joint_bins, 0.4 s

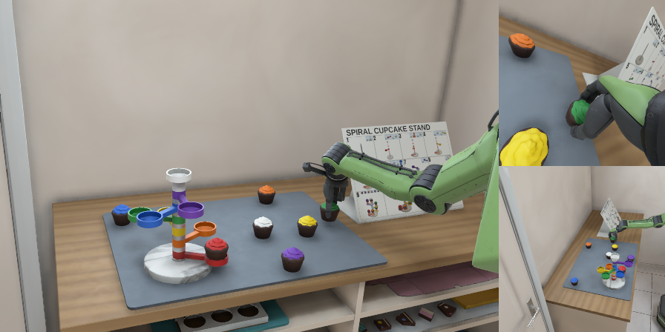R joints 30 38 57 -74 62, 528 -589 61, 0 0 -100, 21 -98 0, 48, tips 15 14 124, 24 77 125, 6 78 125, -10 40 63. Torso joints 800. Base. Camera 133 739 671, 42 -84 -34, -88 -46 5

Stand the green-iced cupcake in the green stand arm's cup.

153 139 142 87 122 86 128 128 128 128 128 128 128 128 128 128 129 127 128 128 128 128
